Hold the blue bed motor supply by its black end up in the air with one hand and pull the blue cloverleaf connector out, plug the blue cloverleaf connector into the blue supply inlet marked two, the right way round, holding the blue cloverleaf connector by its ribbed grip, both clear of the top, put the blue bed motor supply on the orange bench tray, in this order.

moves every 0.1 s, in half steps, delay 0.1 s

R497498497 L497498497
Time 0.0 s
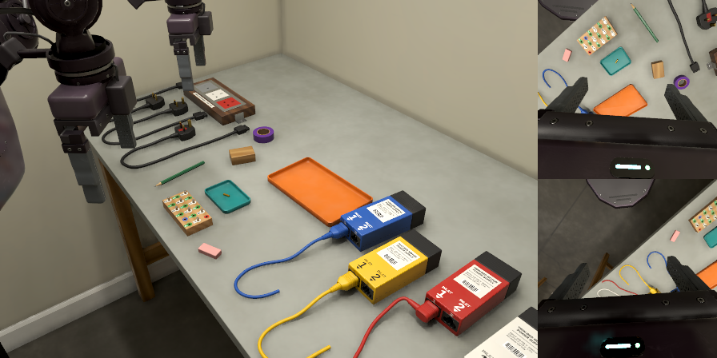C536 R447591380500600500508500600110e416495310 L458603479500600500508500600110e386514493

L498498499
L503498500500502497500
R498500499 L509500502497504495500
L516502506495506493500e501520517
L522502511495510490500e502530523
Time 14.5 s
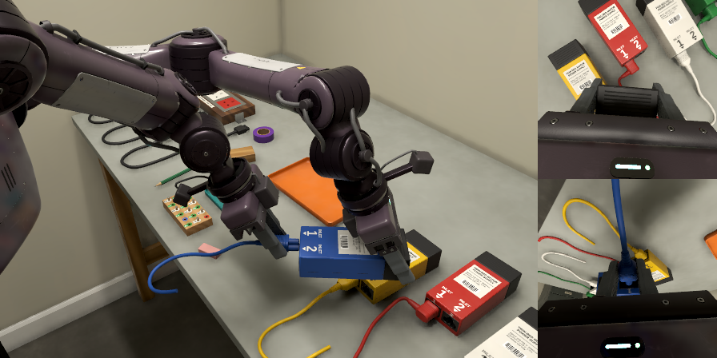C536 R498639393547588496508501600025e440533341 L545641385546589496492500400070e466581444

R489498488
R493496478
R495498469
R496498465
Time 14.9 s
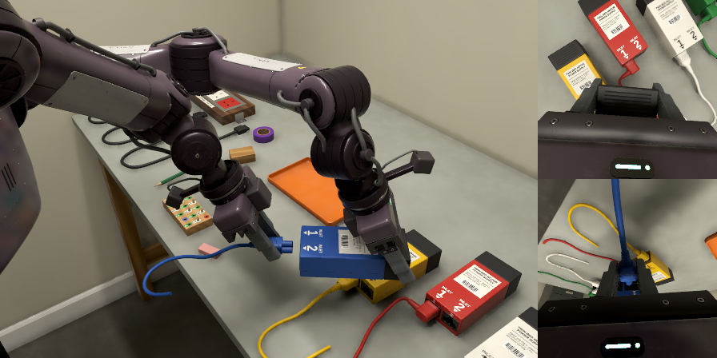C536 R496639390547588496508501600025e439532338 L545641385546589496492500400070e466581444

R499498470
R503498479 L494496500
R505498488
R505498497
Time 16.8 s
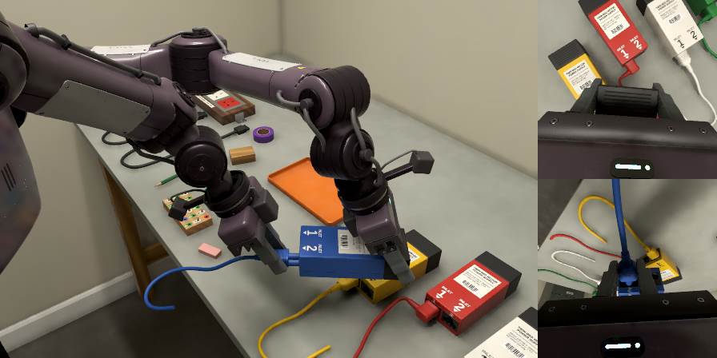C536 R499639385546589497507500600025e440532334 L545641385546589496492500400070e466581445

R504498498
hold
hold
hold
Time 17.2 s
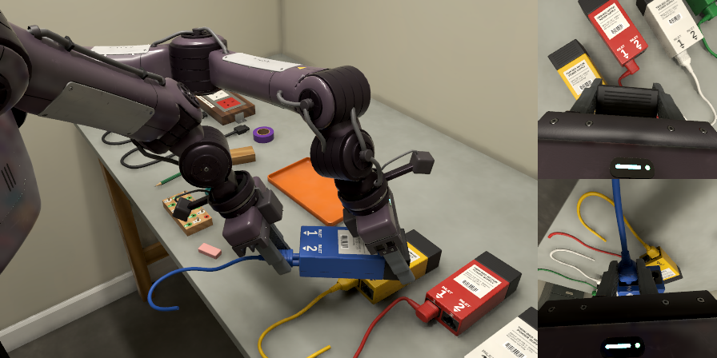C536 R500639385546588497507500600025e440532334 L545641385546589496492500400070e466581445

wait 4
R503498497
R510498498
R515498497500502497500
R521498497500502494500
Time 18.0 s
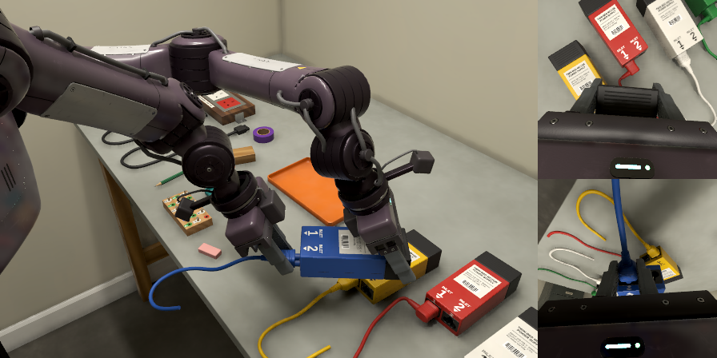C536 R502640384547588496507500600025e441533334 L546641385547588496492500400070e466581445

R525498495500500494500
R528496495501500493500
R526494494
R524494494
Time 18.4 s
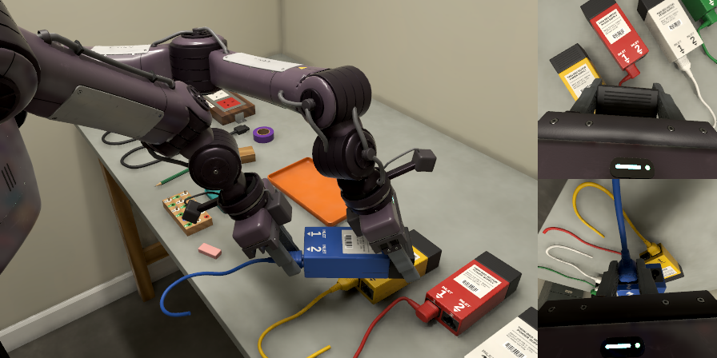C536 R505640384547588496507500600025e441534335 L547640386548588496493499400070e466581444

R520492496501502493500
R517492496
R505490497501502496500
R494490498501502498500
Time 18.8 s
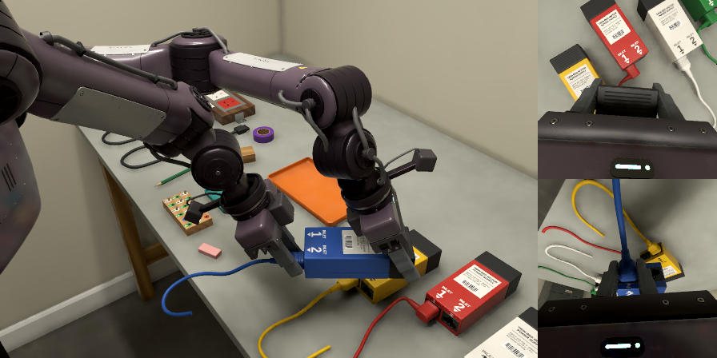C536 R504640384547588496507500600025e441533335 L547640385548588496493499400070e466581444

R486492498501500498500
R482494500500500500500
R484496500
hold
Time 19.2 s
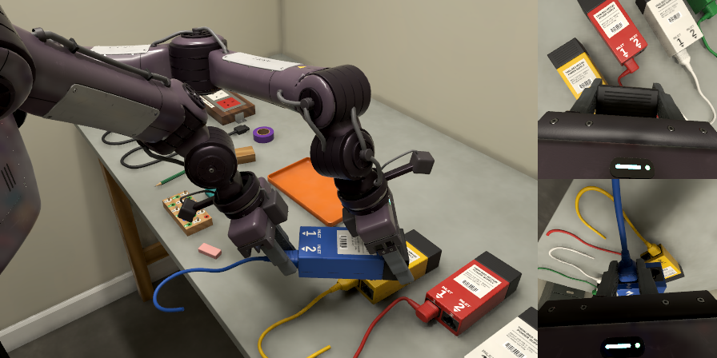C536 R502639384547588496508500600025e441533334 L545641385545589496492500400070e466581444

hold
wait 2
R497498497500500500500
hold
R496498499
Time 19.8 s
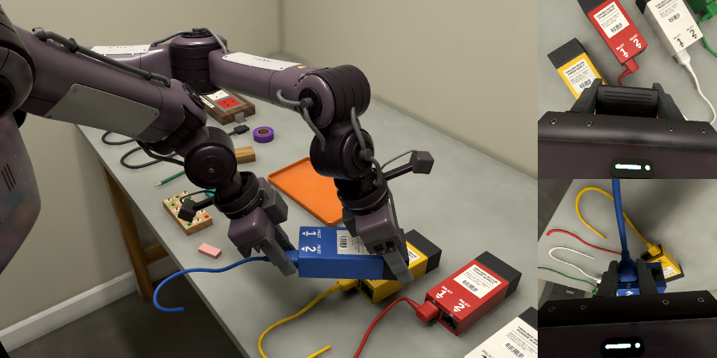C536 R503640384547588496508500600025e441533334 L545641385546589496492500400070e466581444

hold
R497498497
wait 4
R496498499500500500525
hold
hold
hold
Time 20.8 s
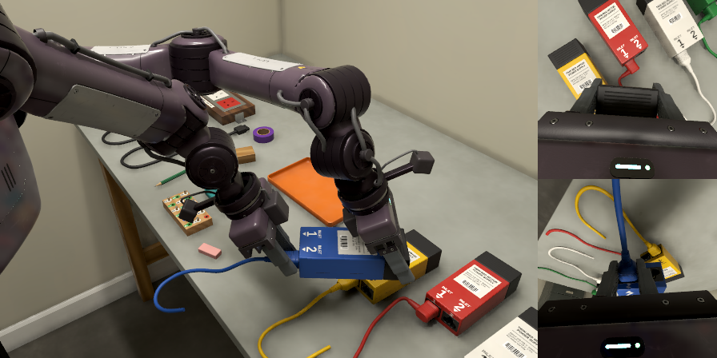C536 R503640384547588496508500600025e441533334 L545641385546589496492500400070e466581444

hold
hold
R492490501
R480478502
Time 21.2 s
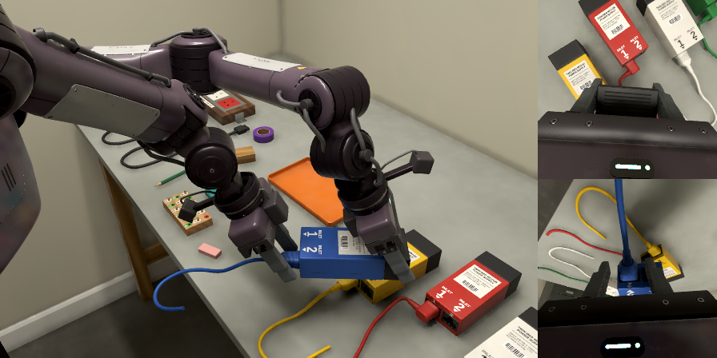C536 R502639384547588496508500600050e440532334 L545641385547588496492500400070e466581445

R467462501
R456444502
R446436501 L493492505500502503500
R436438503 L493488518500506506500
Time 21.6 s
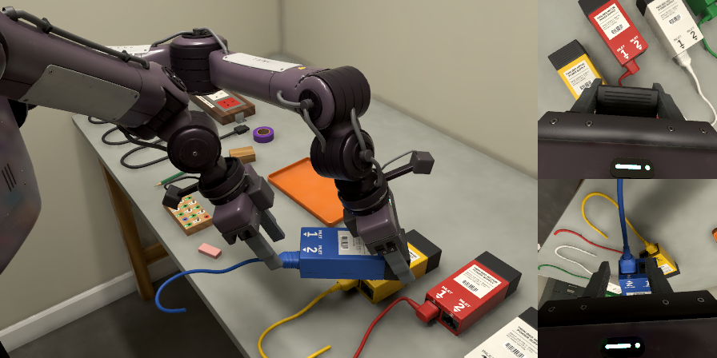C536 R495630385547588496508500600050e434525331 L545641385546588496492500400070e466581445

R435446502 L490482539502512507500
R439458503 L486476562502520507500e490484557
R452470504e480484493 L482476585499530507500e478480581
R466480503 L478482602499538507500e469486592
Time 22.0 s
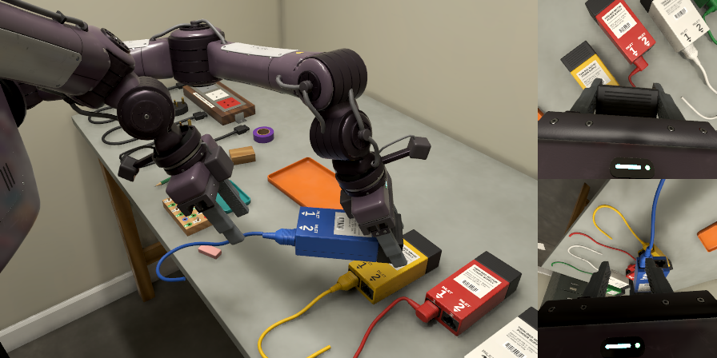C536 R482619386547588497508500600050e428518328 L544637396543590491479500402070e463578459

R479490500 L476490611502544507500e460498590
L479490611502546504500e457500584
R497500497 L477498610500546503500e456498573
L477496610500544503500
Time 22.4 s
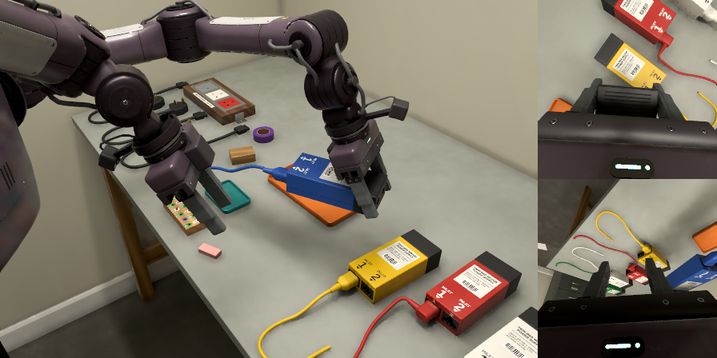C536 R478617386547588496508500600050e426518327 L539636421536591478448500415070e452578479

L479502608502536501500
L477520607502528501500
L480542591502520501500
R497498497 L487566565502510501500
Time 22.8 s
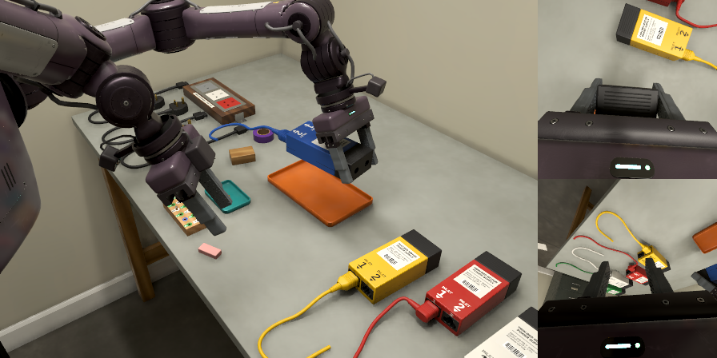C536 R478617386547588496508500600050e426518327 L535639445529590469428499431070e444579488

L490574536500504500500
L494566513498500499500
L496548505500498497500
L496530502500500497500
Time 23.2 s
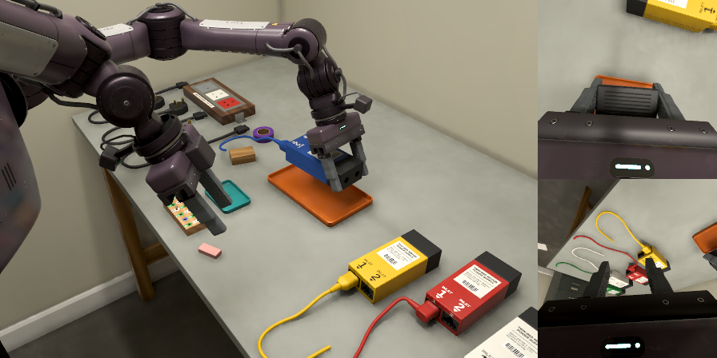C536 R479617386547588496508500600050e426518327 L534655452529589466425499433070e441585491

L494514500
L496502499500500500500
hold
hold
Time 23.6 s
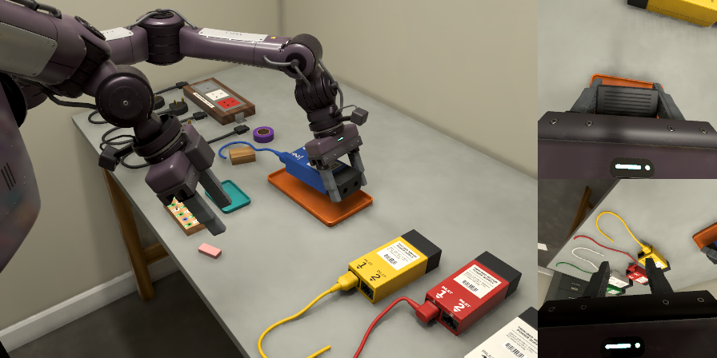C536 R478617386547588496508500600050e426518327 L534659452531588464425499434070e440587491

L494506500
L493518502504500501500
L492530503
L494534500
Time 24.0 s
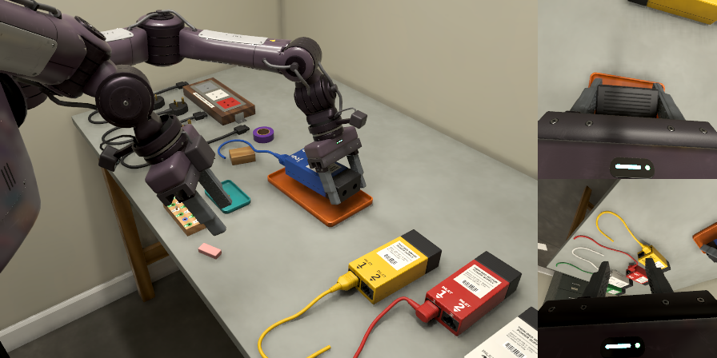C536 R478617386547588496508500600050e426518327 L534662452530589465425500434070e440588491

L494530500
L496518499
L496508499
L496504499
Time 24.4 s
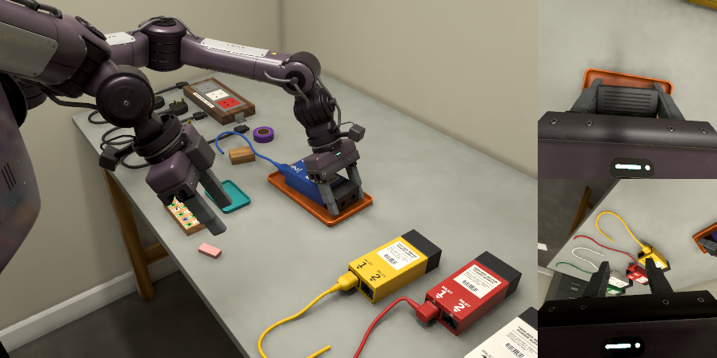C536 R479617386547588496508500600050e426518327 L534669453530589465425500434070e440590491

hold
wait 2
L498500499
L498502499
L498506499
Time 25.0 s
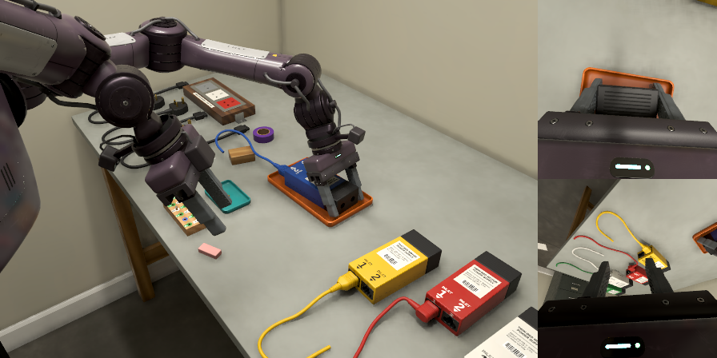C536 R478617386547588496508500600050e426518327 L533669453530589466425500434070e441590490

L498508499
L498496499
hold
hold
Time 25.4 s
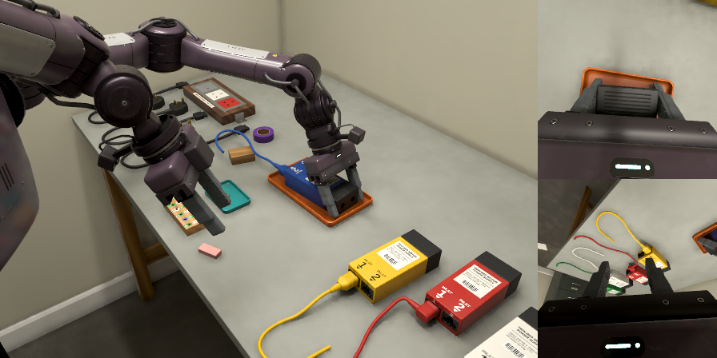C536 R479617386547588496508500600050e426518327 L534669453530589466425500434070e441590490

hold
hold
hold
L497498497498500499514
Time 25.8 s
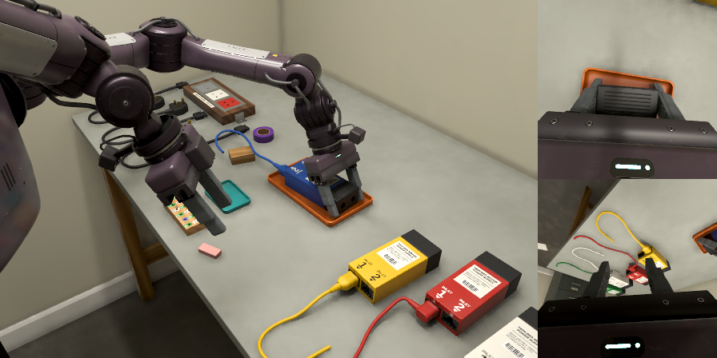C536 R478617386547588496508500600050e426518327 L534669453530589466425500434070e441590490

hold
hold
hold
hold
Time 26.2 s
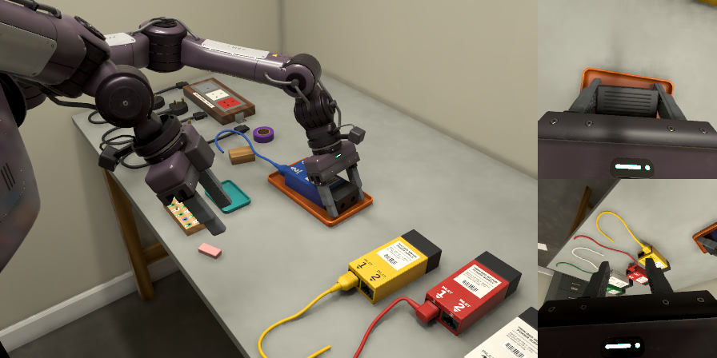C536 R478617386547588496508500600050e426518327 L533669453530589465425500434084e441590490

hold
L498488499
L497472497
L497448497
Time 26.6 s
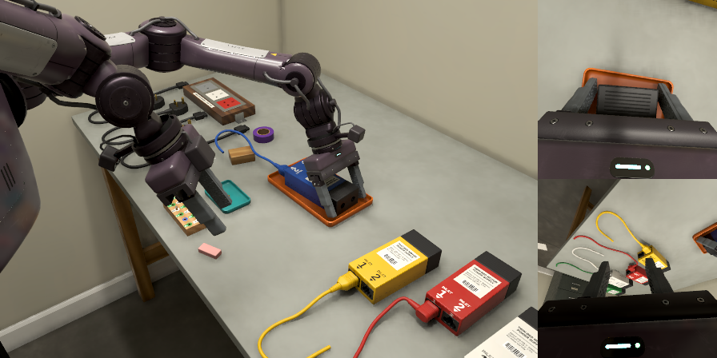C536 R478617386547588496508500600050e426518327 L534667453530589465425500434084e440589491

L496424499
L497412500
L497416497
L497432497
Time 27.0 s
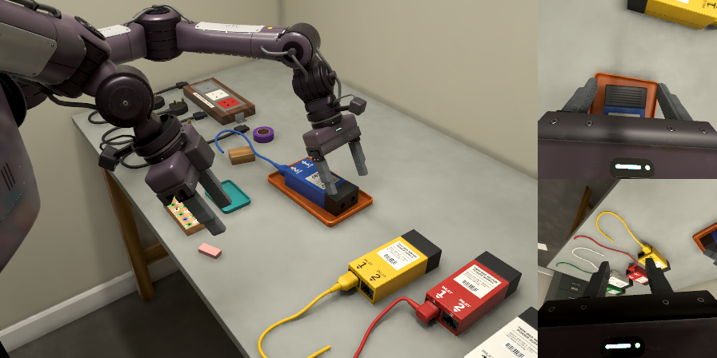C536 R478617386547588496508500600050e426518327 L533649453531589465425500434084e439584492

L498454499
L498474499
hold
hold
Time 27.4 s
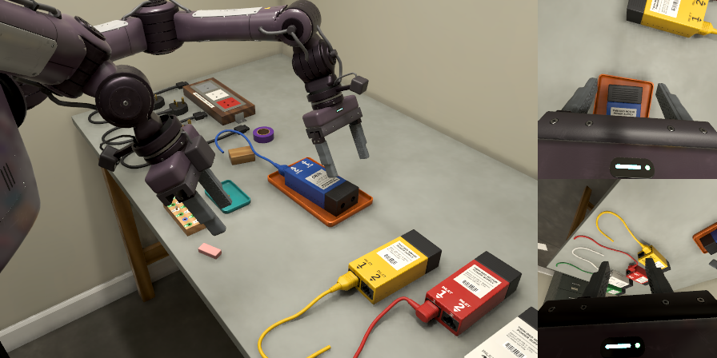C536 R478617386547588496508500600050e426518327 L533643453530589465425499434084e440581492

hold
hold
hold
hold
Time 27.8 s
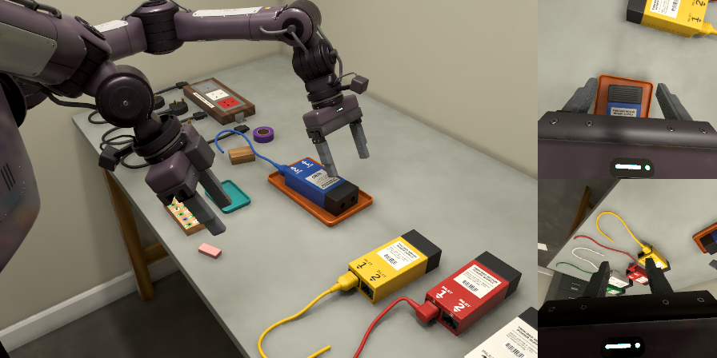C536 R478617386547588496508500600050e426518327 L533643453530589465425499434084e440581492

hold
hold
hold
